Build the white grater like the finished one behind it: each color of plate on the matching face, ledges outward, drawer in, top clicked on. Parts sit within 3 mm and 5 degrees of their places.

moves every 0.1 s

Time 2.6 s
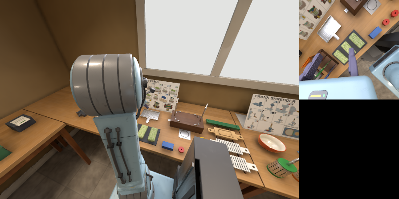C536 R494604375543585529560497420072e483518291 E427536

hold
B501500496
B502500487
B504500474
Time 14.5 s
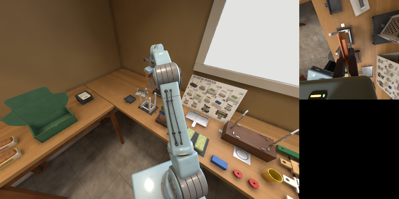C540 R498594435477596518560500580008e515547344 E483541

R500504498500501500500
R500508495
R500509496
R500508499
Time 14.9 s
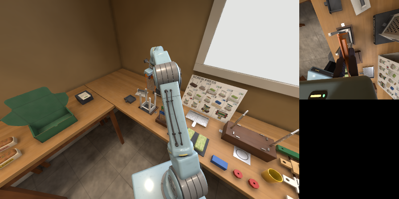C540 R498598433477596518560500580008e515546343 E483541

R499506501
R498505502501500500500
R500505501501500501500
R501506499501500502500
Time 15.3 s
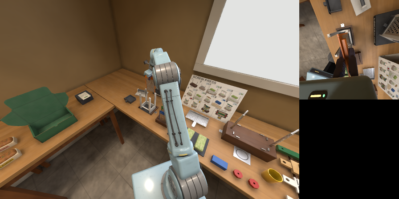C540 R498600434477595518560499580008e515546343 E483541

hold
R500501500
hold
R500500500
R500501500
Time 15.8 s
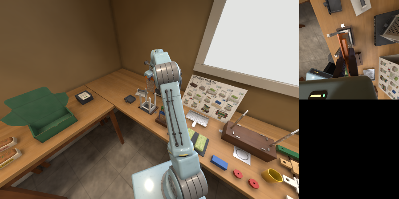C540 R498601433475595519560500580008e515545343 E483541

R502509498502500502500
R504517497503500503500
R504523497503500503500
R502527499501500502500
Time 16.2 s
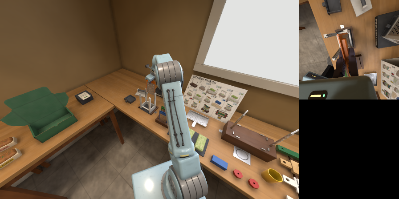C540 R500609433472593523560499580008e517544341 E483541

R501532500500500501500
R500537500
R500538500
R500536500
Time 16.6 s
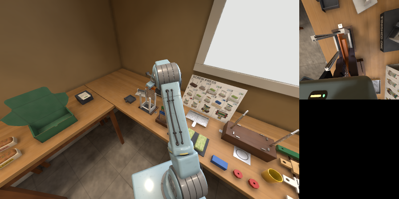C540 R500625433471593522560500580008e516547345 E483541

R500530500
R500522500
R500516500
R500512500
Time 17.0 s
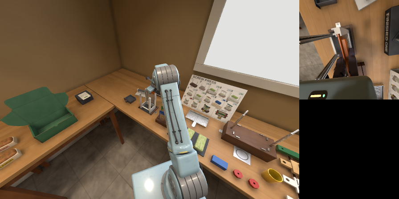C540 R500634433471593522561500580008e516551348 E483541

R499507500
hold
hold
R500502500500500500519
hold
